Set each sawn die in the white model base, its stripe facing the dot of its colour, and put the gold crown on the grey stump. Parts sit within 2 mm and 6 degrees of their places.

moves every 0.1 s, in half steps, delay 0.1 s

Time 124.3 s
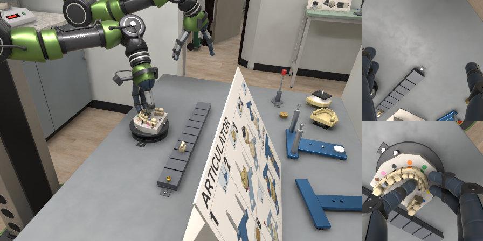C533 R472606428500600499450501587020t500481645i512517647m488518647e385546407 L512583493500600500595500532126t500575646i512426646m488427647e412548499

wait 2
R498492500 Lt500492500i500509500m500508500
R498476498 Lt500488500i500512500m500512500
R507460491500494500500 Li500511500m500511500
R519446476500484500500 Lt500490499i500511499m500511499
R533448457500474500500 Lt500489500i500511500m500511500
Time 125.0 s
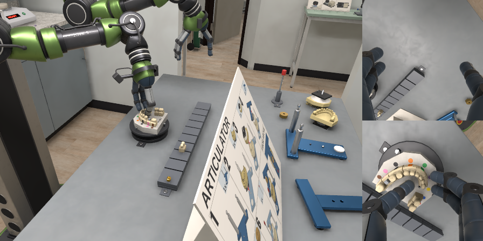C533 R473603427500600499450501587023t500480645i512519647m488520647e385546407 L512583493500600500595500532109t500564646i512437647m488438647e412548499

R547456441500464500500 Lt500489500i500511500m500511500
R556472430500458500500 Lt500488500i500512500m500512500
R563482424500454500500 Lt500489498i500512496m500512496
R565492423500452500500 Lt500489494i500512493m500512492
R567498421500452498500 Lt500488488i500513485m500513485
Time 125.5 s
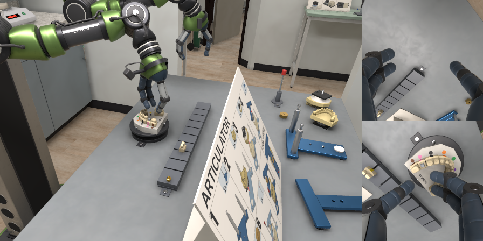C533 R482596417500600499431500572023t500480645i512519647m488520647e388546404 L512583493500600500595500532076t500548645i512454646m488455646e412548499

R565504421500452498500 Lt500488485i500512487m500511487
R563512422500452498500 Lt500489489i500510491m500510492
R560520428500454498500 Lt500489494i500510497m500510497
R553530435500458498500 Lt500490498i500512499m500512499
R540538450500464498500 Lt500488500i500512500m500512500
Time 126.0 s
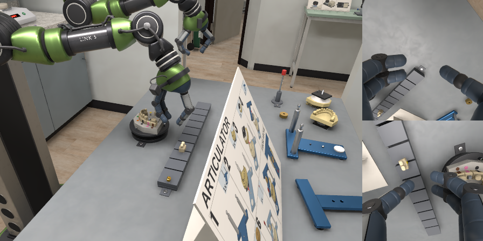C533 R496597401499600499411500545023t500480645i512519647m488520647e394544400 L512583493500600500595500532040t500530630i512472631m488473631e412548499

R524542466500474498500 Lt500493500i500504500m500501500
R510536483 Lt500497499i500501499m500502499
Lt500497500i500503500m500504500
R500508498500498498500 Lt500499500i500501500m500502500
Lt500497499i500503499m500502499
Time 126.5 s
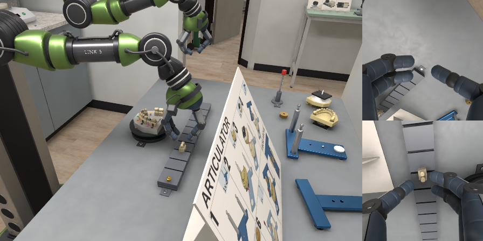C533 R501605395500600500404500529023t500480645i512519647m488520647e398543397 L512583493500600500595500532021t500520629i512482630m488481630e412548499

Lt500497500i500503500m500502500
Lt500499500i500501500m500501500
Lt500498499i500502500m500503500
R496502500 Lt500499500i500501500m500501500
R496516500 Lm500501500
R498534500502500500500 Lt500499500i500501500
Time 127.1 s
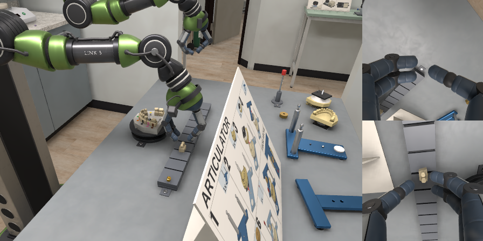C533 R502606394500600500404500529023t500480645i512519647m488520647e398543397 L512583493500600500595500532013t500516629i512485630m488485630e412548499

R498542500 Lt500501501i500500501
R498540500 Lt500500501
R498532500
R498522500
hold
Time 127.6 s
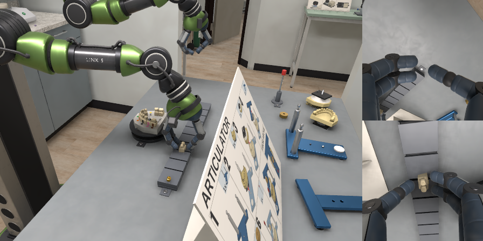C533 R502613395500600500404500529023t500480645i512519647m488520647e399542397 L512583493500600500595500532013t500516630i512485631m488485630e412548499

hold
hold
Rt500504500i500496500m500495500
Rt500505500i500495500m500494500
Rt500505500i500495500m500494500
Rt500505500i500495500m500494500
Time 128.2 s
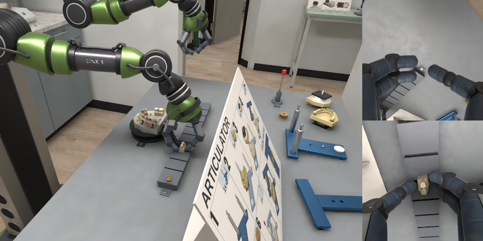C533 R502614395500600500404500529017t500482645i512517647m488517647e400542397 L512583493500600500595500532013t500516630i512485631m488485630e412548499

Rt500505500i500495500m500494500
Rt500501499i500499499m500498499
Rt500504498i500497498m500496498
Rt500506497i500496498m500495497
R498498500
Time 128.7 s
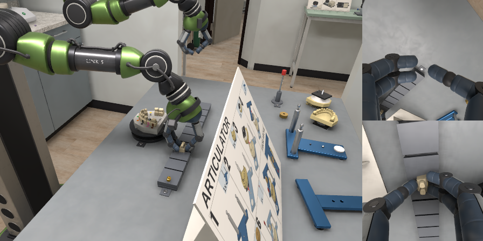C533 R502614395500600500404500529012t500484646i512514647m488513647e400542397 L512583493500600500595500532013t500516630i512485631m488485630e412548499

R498486500
R498472500
R494454503500504500500
R491442509500510500500
R484438518500522500500
